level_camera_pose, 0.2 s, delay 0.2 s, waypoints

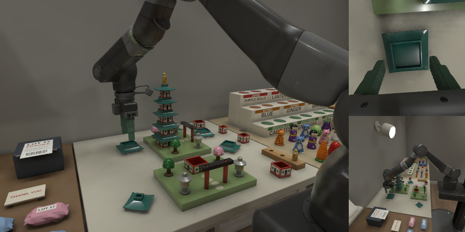R -170 271 762, 1 100 0, 49 0 -87, 66. Base. Camera 333, 0 26 96, 100 2 0
R457568440501600500549500413066 B500500500

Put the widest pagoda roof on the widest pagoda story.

R458570441500600500549500413066 B500501500
